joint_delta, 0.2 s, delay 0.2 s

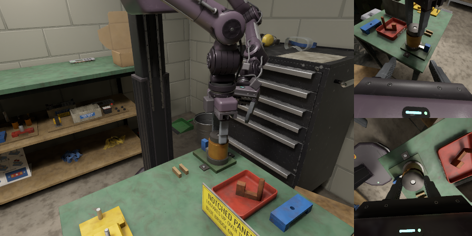R joints 80 19 -117 77 -59 -4 -94, 486 -100 879, 0 -1 -100, 90 -43 0, 50. L joints 15 43 -58 94 -21 0 -152, 430 24 876, 35 -76 -55, -91 -41 0, 78. Torso joints 874. Base. Camera 859 -488 1197, -75 49 -44, 57 82 -4

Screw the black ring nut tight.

R432525612482436436925490 B500500500
